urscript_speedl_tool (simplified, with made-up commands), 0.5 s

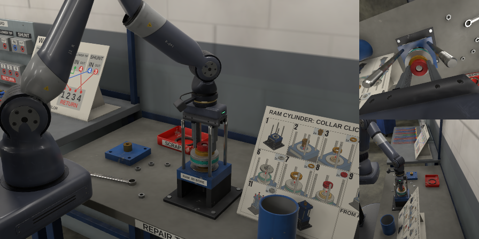R 61 501 1092, 0 100 0, -83 0 56, 41. Base. Camera 665, -1 36 93, 100 2 0

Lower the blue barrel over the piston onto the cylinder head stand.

speedl(in_tool([-0.001, 0.000, 0.000, 0.00, 0.00, 0.00]), a=5)
rq_move(130)
set_base([0.000, 0.000, 0.000])
